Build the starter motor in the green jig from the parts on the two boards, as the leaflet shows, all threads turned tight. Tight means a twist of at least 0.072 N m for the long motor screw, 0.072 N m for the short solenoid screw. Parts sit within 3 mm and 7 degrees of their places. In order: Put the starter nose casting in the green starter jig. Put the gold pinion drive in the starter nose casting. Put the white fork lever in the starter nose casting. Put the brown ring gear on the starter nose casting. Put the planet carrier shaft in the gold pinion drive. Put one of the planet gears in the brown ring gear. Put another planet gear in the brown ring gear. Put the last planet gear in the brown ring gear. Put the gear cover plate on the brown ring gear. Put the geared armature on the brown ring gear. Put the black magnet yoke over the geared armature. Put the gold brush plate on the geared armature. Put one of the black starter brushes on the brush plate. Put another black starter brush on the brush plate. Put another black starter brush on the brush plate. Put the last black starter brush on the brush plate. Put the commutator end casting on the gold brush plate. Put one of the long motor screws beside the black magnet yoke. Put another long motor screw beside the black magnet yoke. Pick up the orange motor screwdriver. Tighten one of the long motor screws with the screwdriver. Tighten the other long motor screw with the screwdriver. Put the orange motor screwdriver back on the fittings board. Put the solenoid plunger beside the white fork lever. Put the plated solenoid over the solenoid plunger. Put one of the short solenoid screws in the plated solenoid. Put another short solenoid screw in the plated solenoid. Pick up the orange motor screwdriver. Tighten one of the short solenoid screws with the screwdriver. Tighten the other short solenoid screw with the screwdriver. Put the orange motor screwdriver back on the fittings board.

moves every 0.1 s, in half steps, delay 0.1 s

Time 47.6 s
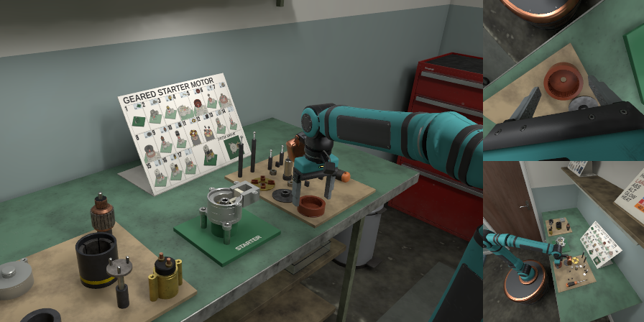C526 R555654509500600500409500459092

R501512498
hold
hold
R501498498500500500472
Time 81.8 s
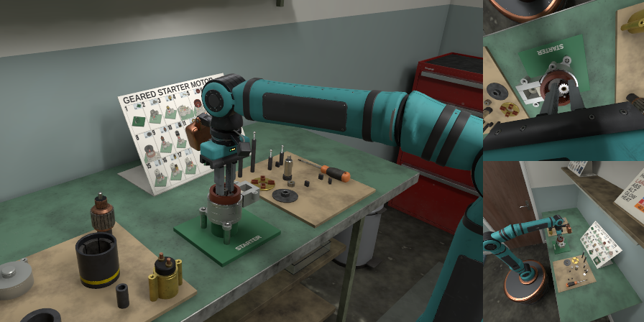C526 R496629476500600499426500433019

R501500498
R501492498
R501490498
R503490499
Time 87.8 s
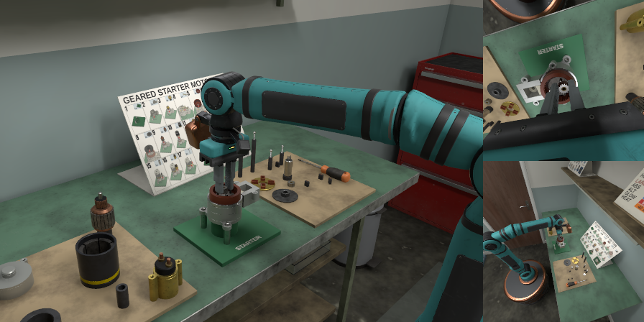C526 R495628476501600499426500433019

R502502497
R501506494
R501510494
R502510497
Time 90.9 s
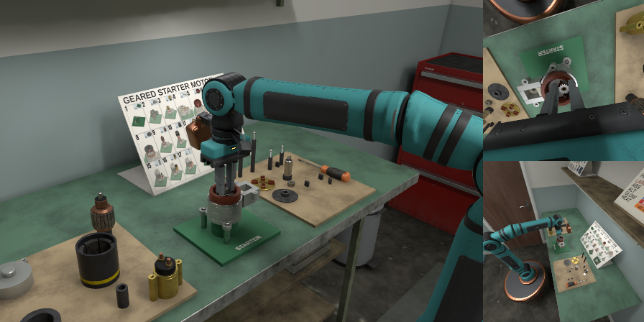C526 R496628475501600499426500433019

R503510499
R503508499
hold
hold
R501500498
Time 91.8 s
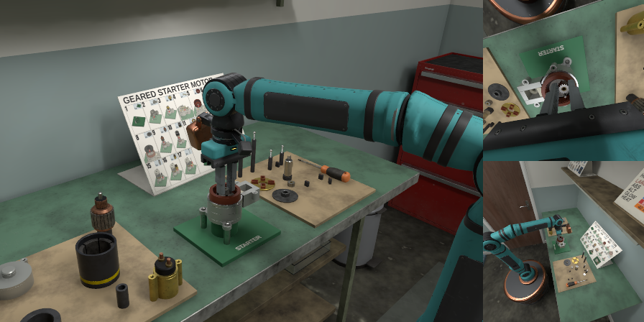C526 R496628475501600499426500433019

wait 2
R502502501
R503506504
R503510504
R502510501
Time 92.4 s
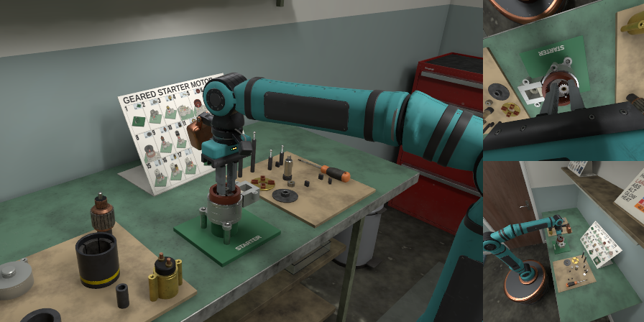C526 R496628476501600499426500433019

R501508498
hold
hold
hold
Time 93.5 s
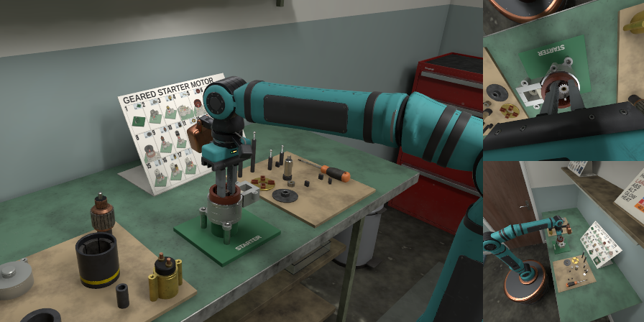C526 R497630476501600499426500433019

R509498500
hold
hold
hold
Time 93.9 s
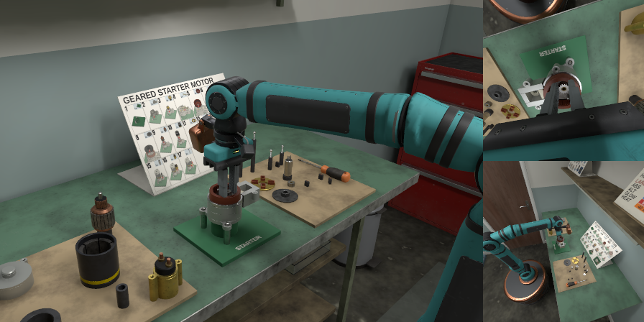C526 R498630476501600499426500433019

R503498499500500500510
R503498499500500500507
hold
hold
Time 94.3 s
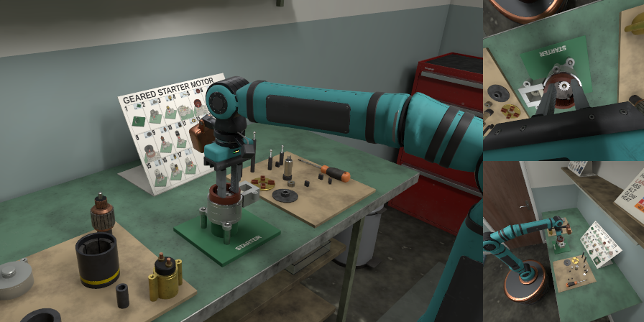C526 R498630476501600499426500433026

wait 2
R500486500
R503472504500502500500
R512460520500504500500
R524458543500506500500
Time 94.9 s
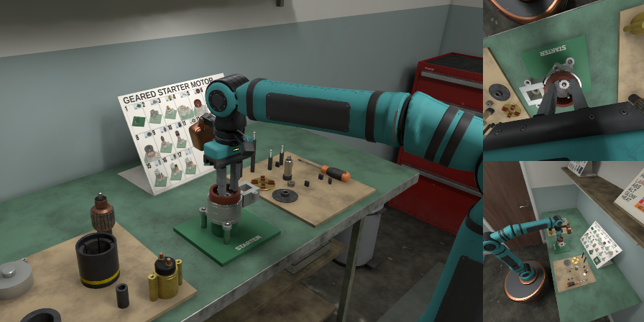C526 R498628477501600499426500433026

R537472573500508500500
R549492598500508500500
R555508611500508500500
R560516615503508499524
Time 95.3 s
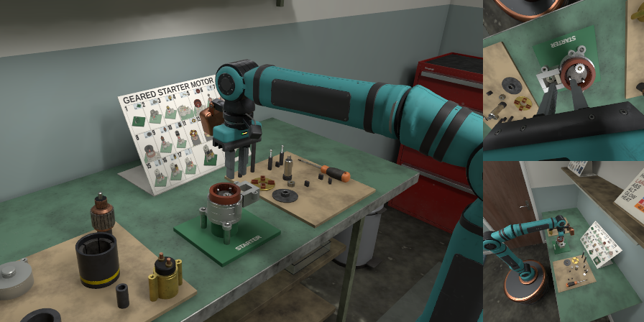C526 R503623489500600498423499437026

R560520615503508499500
R560520615503508499500
R558520614503508499500
R558520614501508498500
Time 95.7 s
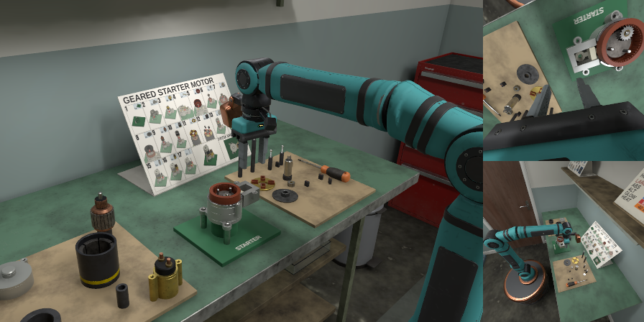C526 R514627510500600498419499441050

R558518614
R559518617
R557520616503502499500
R557520616
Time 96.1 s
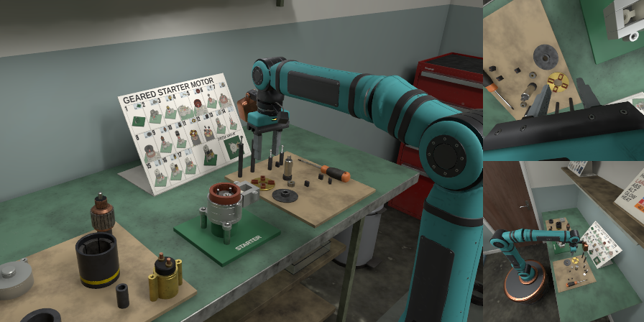C526 R524630532500600498417499444050

R558520614
R558520614502502501500
R556522613
R554526610503502499500
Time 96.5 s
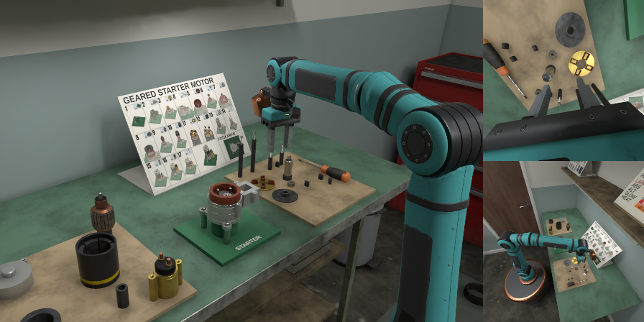C526 R535634554500600499417499445050

R546536594
R535546572
R522554542
R512556520
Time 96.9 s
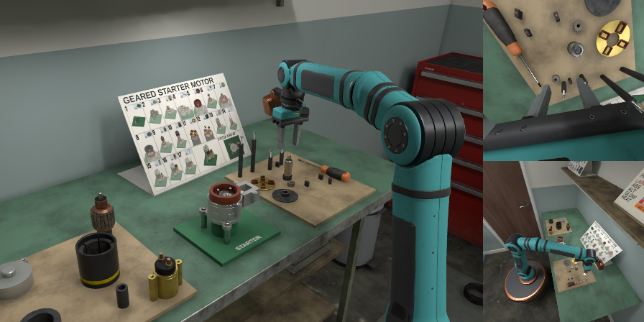C526 R544641572500600499416499446050

R510544510502502501500
R512526511
R510510508
R504502505
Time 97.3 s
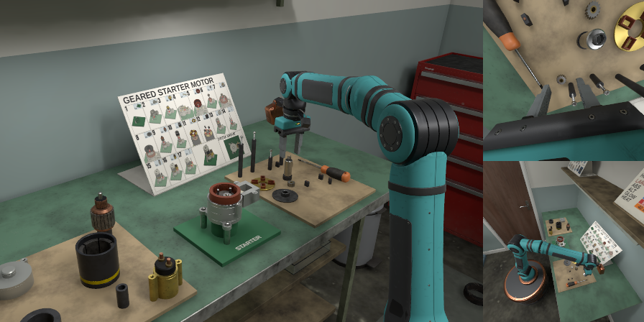C526 R546650576499600500416499446050

hold
hold
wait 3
R498496495
hold
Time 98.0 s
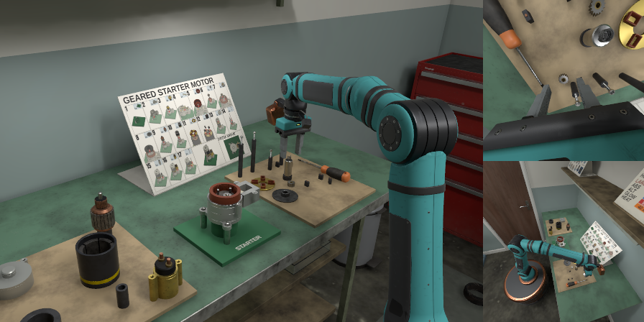C526 R547651577499600500416499447050

hold
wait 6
R501504498500500500483
R501514498
R500526500501500498500
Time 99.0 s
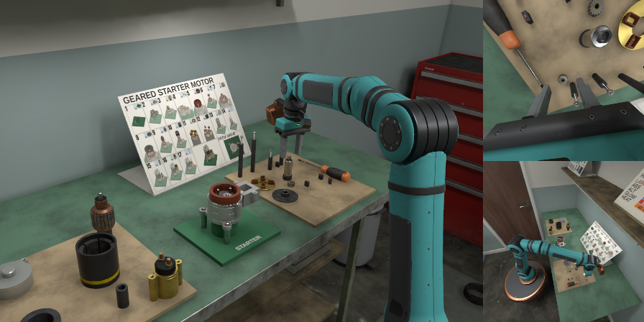C526 R546651577499600500416499446047

R500532500
R500530500
R501522498
hold
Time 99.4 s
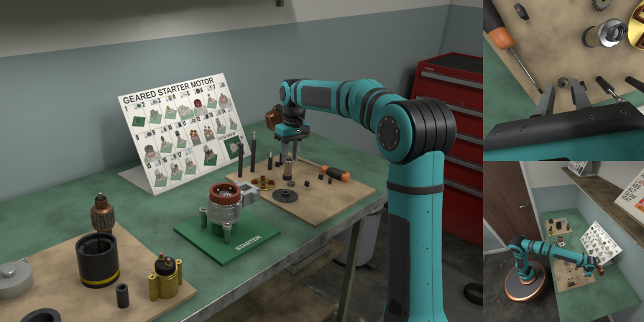C526 R546657577500600500416500446033

hold
hold
R501498498500500500476
hold
hold
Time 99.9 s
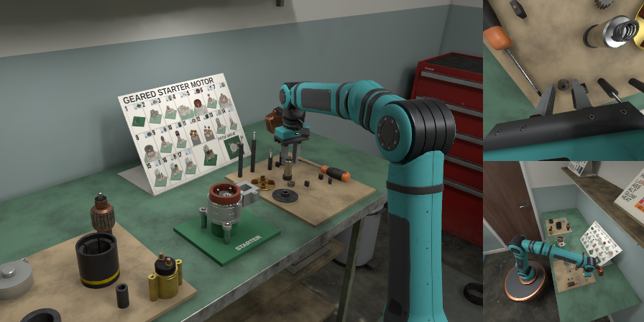C526 R546658577500600500416500446033

hold
hold
hold
hold
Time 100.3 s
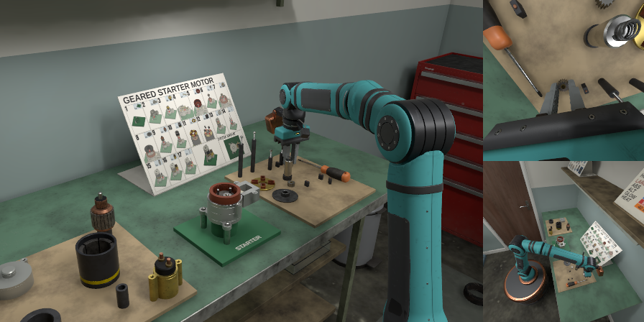C526 R546658577500600500416500446020

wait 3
R502486492
R504472489
R507454483
R507438483
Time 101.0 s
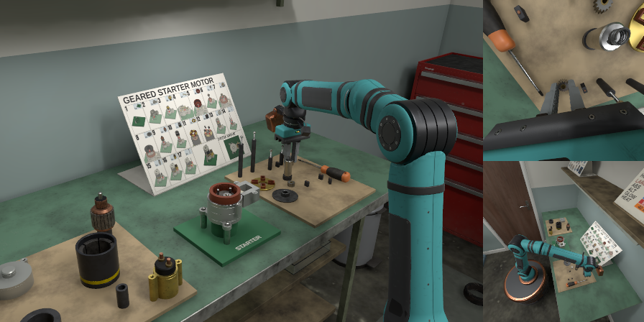C526 R547656576500600500416500446020

R503422483
R496412479
R481416460500496500500
R465428435500494500500
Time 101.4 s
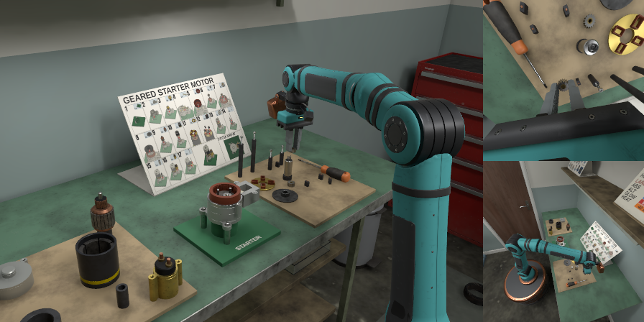C526 R547642573500600500416500446020

R454444410500490500500
R445458397500488500500
R444472391500486500500
R442478390499486502500
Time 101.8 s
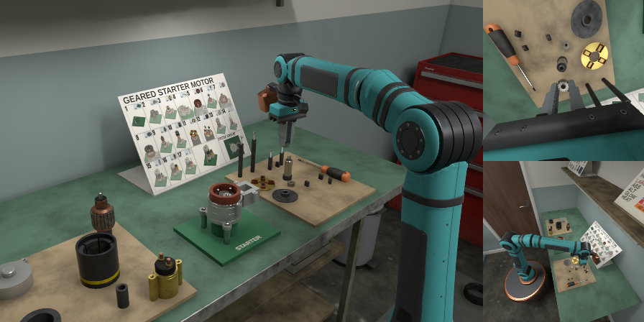C526 R538632557501600501419501441020

R440482389499488502500
R441482387497488501500
R441484387498486499500
R441484387499486502500
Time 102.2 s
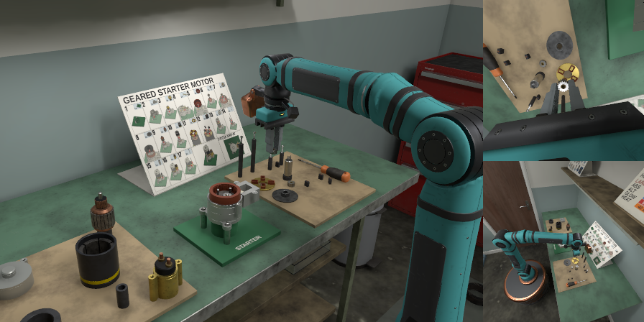C526 R527629536501600500425501434020

R440484389499484502500
R441482387499484502500
R440484389499482502500
R440482389499482502500
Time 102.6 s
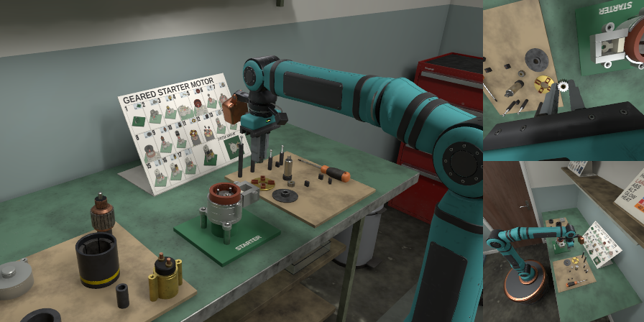C526 R516626516501600500432501427020

R440484389499482502500
R442484390498482499500
R445490397498482499500
R451496407499482502500
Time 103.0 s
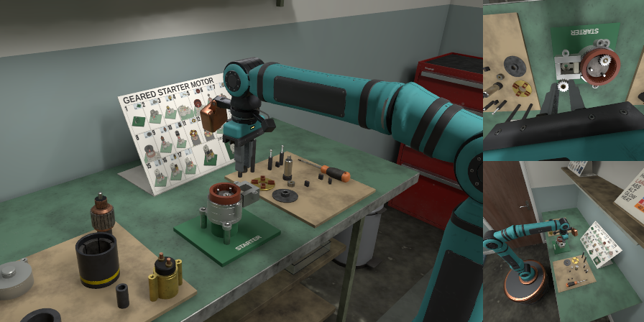C526 R505624495501600501441501419020

R466506433499486502500
R480514462
R492514486
hold
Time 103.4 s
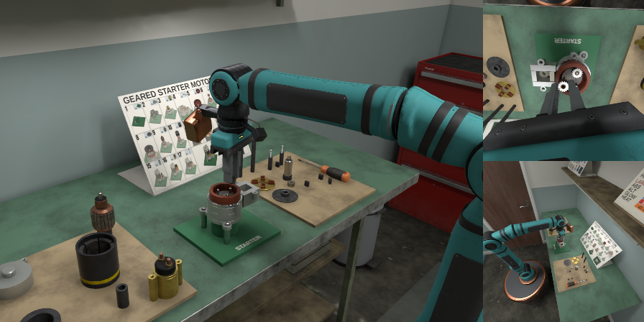C526 R499625484501600500448501415020

hold
hold
hold
hold
R503498499
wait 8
R501504498499500502500
R500510500
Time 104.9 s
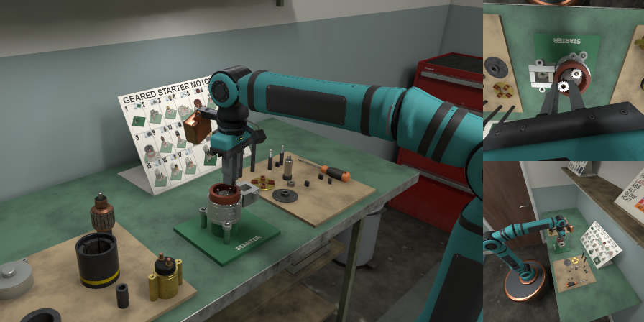C526 R499626484501600500448500415020

R500514500
R503514499
R503512499
R503510499
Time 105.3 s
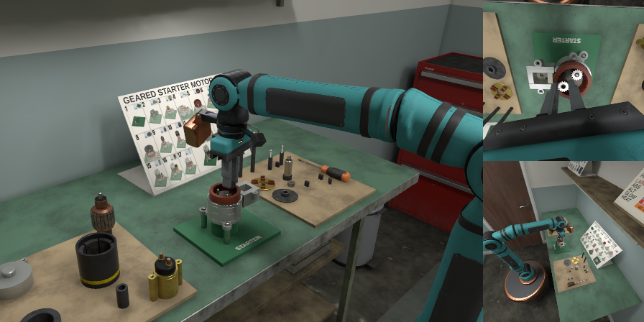C526 R499629484500600500448500415020

R501506498
hold
hold
R501498498500500500510
